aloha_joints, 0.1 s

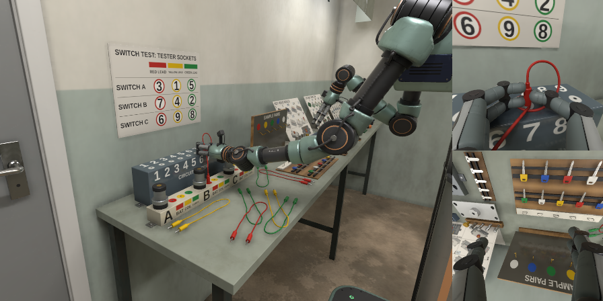R joints -3 11 138 1 -110 -92, 427 -293 224, 42 -15 -89, -5 98 -19, 126, tips 0 -75 146, 12 74 147, -12 74 147. L joints 20 6 54 -40 23 131, 730 243 145, 98 -21 0, -21 -98 -4, 5, tips 0 11 129, 12 -11 131, -12 -10 131. Torso joints 822. Base. Camera 41 1017 420, 57 -77 -28, -81 -59 1
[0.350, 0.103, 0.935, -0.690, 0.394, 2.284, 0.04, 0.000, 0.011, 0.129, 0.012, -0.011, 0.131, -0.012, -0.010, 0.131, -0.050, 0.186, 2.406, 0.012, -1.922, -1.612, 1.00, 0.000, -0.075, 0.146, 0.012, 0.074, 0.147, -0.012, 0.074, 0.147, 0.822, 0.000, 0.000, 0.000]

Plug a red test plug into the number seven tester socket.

[0.381, 0.098, 0.847, -0.623, 0.431, 2.208, 0.00, 0.000, -0.003, 0.119, 0.012, 0.002, 0.123, -0.012, 0.003, 0.123, -0.044, 0.179, 2.397, 0.006, -1.921, -1.619, 1.00, 0.000, -0.075, 0.146, 0.012, 0.074, 0.147, -0.012, 0.074, 0.147, 0.822, 0.000, 0.000, 0.000]
